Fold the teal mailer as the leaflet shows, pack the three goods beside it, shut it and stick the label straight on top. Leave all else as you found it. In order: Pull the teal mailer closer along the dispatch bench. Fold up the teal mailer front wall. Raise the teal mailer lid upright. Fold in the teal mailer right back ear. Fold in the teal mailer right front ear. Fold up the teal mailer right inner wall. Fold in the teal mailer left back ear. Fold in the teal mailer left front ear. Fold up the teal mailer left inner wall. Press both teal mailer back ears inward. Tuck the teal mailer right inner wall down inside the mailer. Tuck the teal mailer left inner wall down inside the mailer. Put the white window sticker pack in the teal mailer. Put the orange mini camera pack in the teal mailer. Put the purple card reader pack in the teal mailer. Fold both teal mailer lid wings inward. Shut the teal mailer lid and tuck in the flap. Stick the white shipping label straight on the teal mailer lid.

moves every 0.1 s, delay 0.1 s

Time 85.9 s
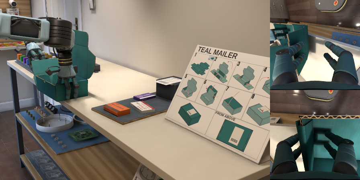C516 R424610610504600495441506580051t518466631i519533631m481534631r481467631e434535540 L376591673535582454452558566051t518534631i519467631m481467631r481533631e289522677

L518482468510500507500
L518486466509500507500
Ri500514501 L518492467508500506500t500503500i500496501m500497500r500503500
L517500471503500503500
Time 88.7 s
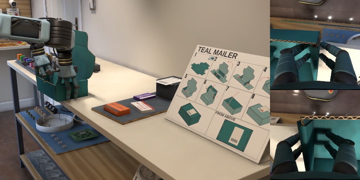C516 R424610610504600496441506580052t518466631i519535631m481535631r481467631e434535540 L390605649519598498442513580022t518519629i519481629m481482629r481518629e310542679

L497503504507499500500t500494499i500511497m500512497r500489497
L497503504505500500500i500512496m500514495r500488496
Ri500514501m500506501 L498503504t500494498i500514496m500515494r500487495
Rm500505501 Lt500494498i500515496m500516494r500487495
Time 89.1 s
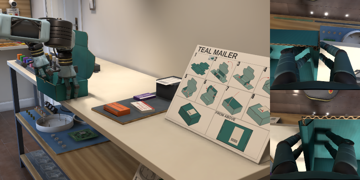C516 R424610609504600496441506580053t518466631i519535632m481536632r481467631e434535540 L390605650520598505442507581019t518516629i519481629m481483630r481516629e310543679

Ri500513501 L498503504501500501500t500493497i500516495m500517493r500485494
Lt500492497i500517494m500518492r500484493
Rm500504501 Li500518494m500519492r500483493
Lt500491497i500519493m500521491r500482492
Ri500512500 Lt500490496i500520492m500522490r500481491
Rm500503500 Li500522491m500523489r500480490
Lt500489495i500523490m500524488r500479489
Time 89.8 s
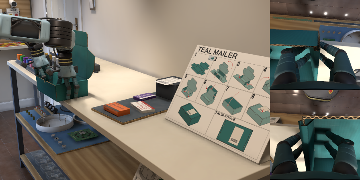C516 R424610610504600496441506580053t518466631i519535631m481535631r481467631e434535540 L390605650519598506442507581018t518516629i519482629m481483629r481515629e310543679

Lt500488495i500524490m500525488r500478489
Ri500511501m500502501 Li500524489m500526487r500476488
Lt500487495i500525489r500475487
Lt500486494i500526488m500528485r500474486
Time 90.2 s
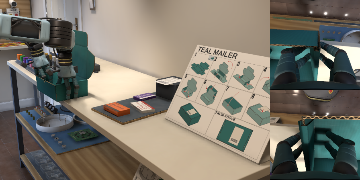C516 R424610610504600496440506580053t518466631i519535631m481536631r481467631e434535540 L390605650519598506442507581017t518515629i519482628m481484629r481515629e310543679

Ri500510501m500501501 Li500527487r500473485
Lt500485493i500528486m500530483r500472484
Lt500484493i500529486
Ri500510502 Lt500483492i500530485m500531482r500471482
